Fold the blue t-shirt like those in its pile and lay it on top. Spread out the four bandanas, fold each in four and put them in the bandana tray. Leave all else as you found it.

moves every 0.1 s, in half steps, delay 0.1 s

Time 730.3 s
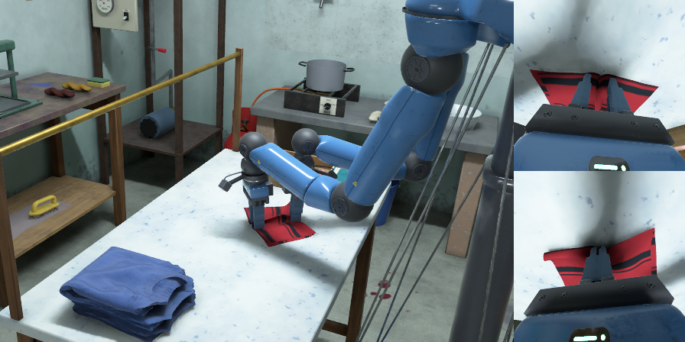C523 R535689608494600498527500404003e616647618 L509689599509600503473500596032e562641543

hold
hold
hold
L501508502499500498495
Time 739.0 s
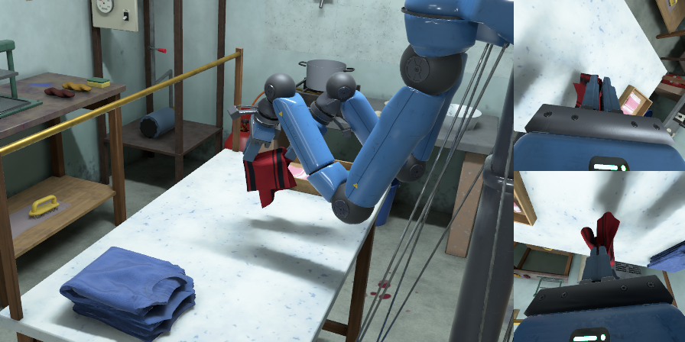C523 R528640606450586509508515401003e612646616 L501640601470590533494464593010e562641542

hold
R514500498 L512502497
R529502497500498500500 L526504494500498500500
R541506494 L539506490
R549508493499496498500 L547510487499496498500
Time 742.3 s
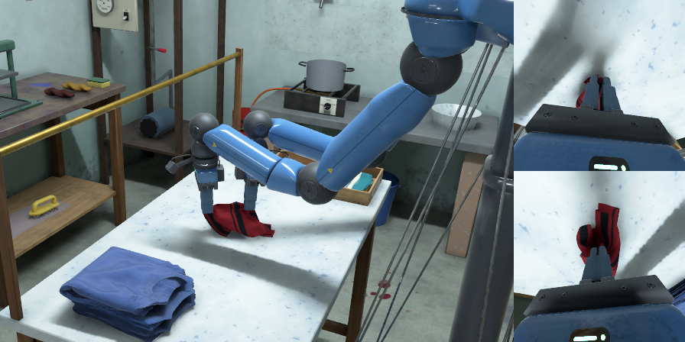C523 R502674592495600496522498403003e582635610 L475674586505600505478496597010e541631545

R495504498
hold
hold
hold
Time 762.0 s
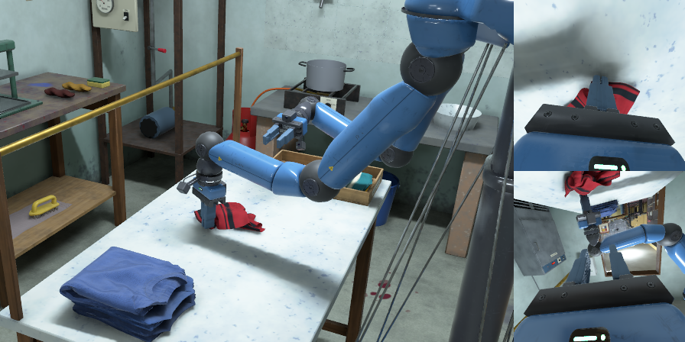C523 R517643639448521417584500446037e608644636 L476688593498600502442498581002e544632548

L502446499512504508500
L500446500513506512500
L501448502516506513500
L505450502519508514500
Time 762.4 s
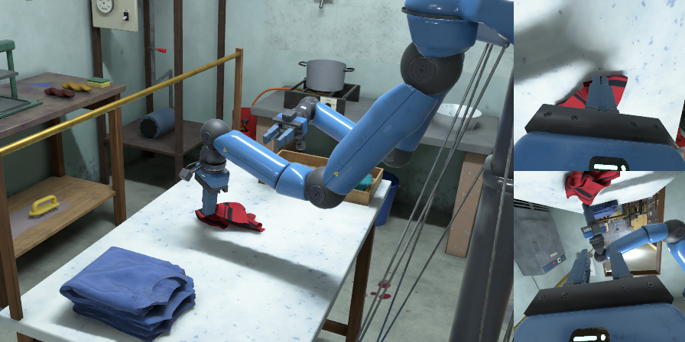C523 R517642639448521417585500447037e608644636 L476677593492599511445487582002e547635545

L505450502519510516500
L505452502520510518500
L508454503520512518500
L509456505520512518500
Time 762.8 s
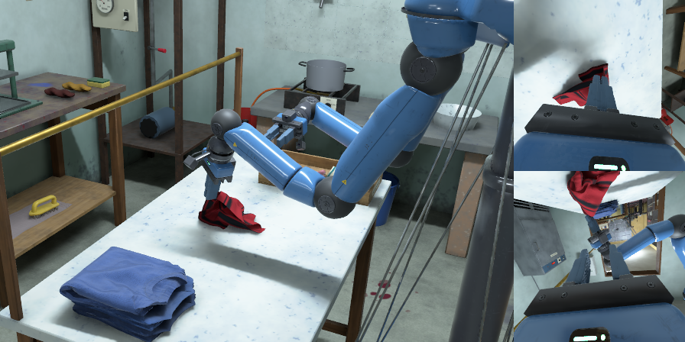C523 R517643639448521417585500447037e608644636 L477666593481595526453468583002e552638540

L506456504518512517500
L506454504518512517500
L507454506516512517500
L507454506513514516500
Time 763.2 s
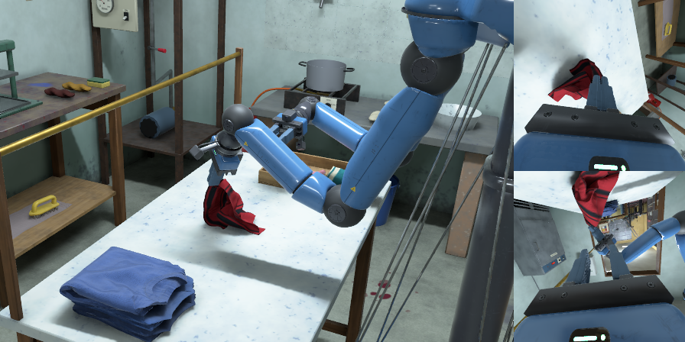C523 R517643639448521417584500447037e608644636 L479654595471586543468449580002e558642535

L506454504513516516500
L506456504512514519500
L507456506512514519500
L507456506512518519500
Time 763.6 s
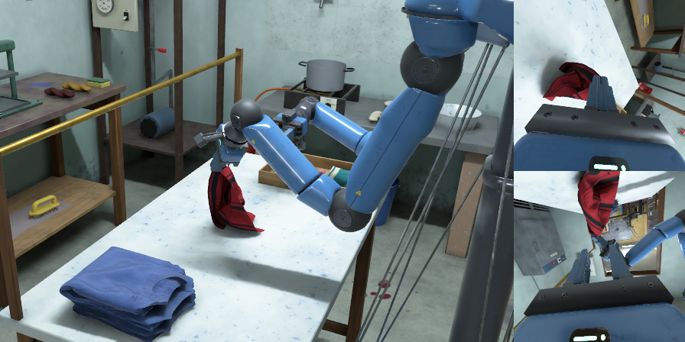C523 R517643639448521417584500447037e608644636 L480645595466578552483440578002e560642534

L507456506512518519500
L507456506509516518500
L507454506509516518500
L507454508510518520500
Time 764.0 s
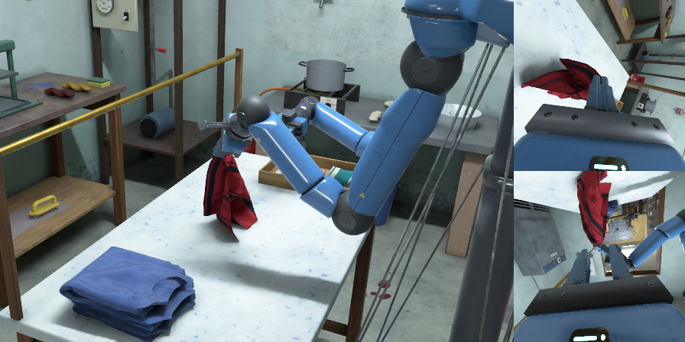C523 R517643639448521417584500447037e608644636 L482634597463567564504432573002e561643532

L507454508510518520500
L507450508512516519500
L507448508512516519500
L507446508510516520500
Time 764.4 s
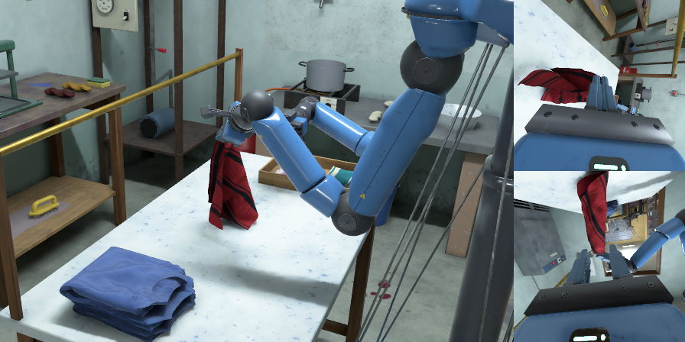C523 R517643639448521417584500447037e608644636 L483623599463556574524428566002e560643531

L508444510511514517500
L508442510511514517500
L508442510512514519500
L506438510515514520500
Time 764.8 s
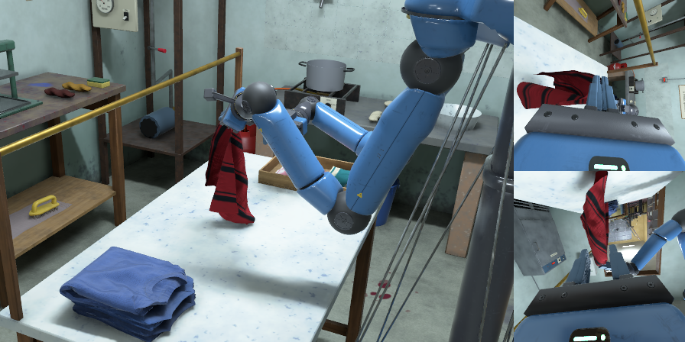C523 R517643639448521417584500447037e608644636 L485612600464546581538428558002e558642532

L509436511515514520500
L509438511514514518500
L506442510513512516500
L506450508511510515500
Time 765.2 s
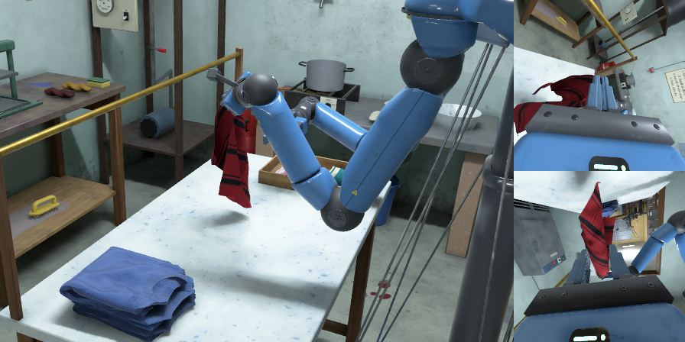C523 R517643639448521417584500446037e608644636 L487598603467532589555429545002e554641532

L505460507509508511500
L504472505507506508500
L503486503
L503496501501500502500
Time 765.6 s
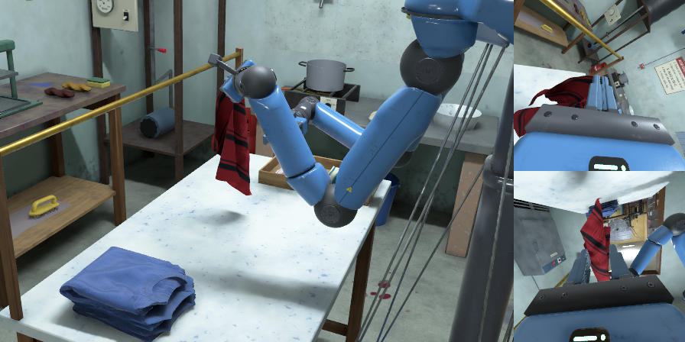C523 R517643639448521417584500446037e608644636 L488589604471523593563432537002e551639533

hold
hold
hold
hold
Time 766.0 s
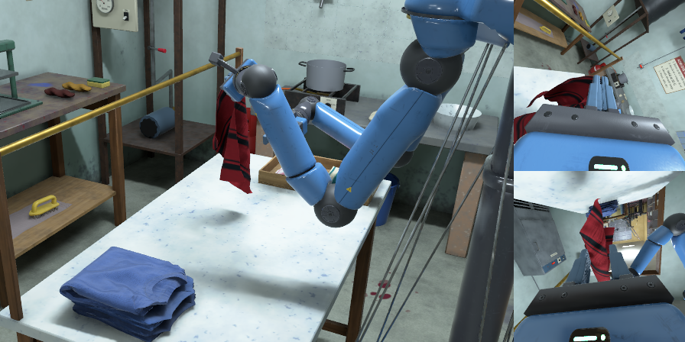C523 R517643639448521417584500446037e608644636 L488589605470522593564432537002e551639533

hold
L500498500
hold
hold
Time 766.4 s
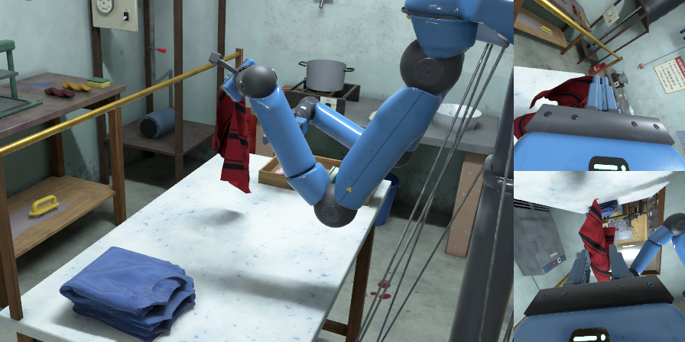C523 R517643639448521417584500446037e608644636 L488589605470522593564432537002e551639533

hold
hold
hold
hold
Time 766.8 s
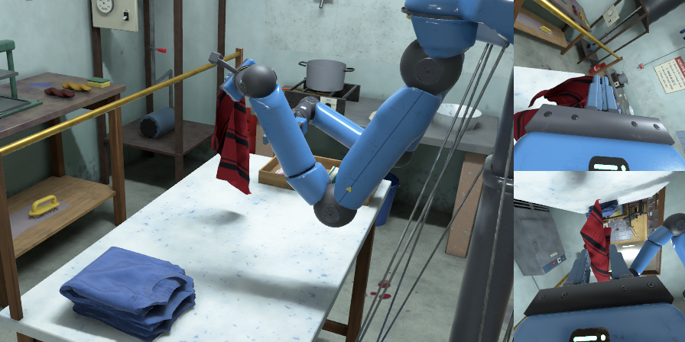C523 R517643639448521417584500446037e608644636 L488589605470522593564432537002e551639533

hold
hold
hold
hold
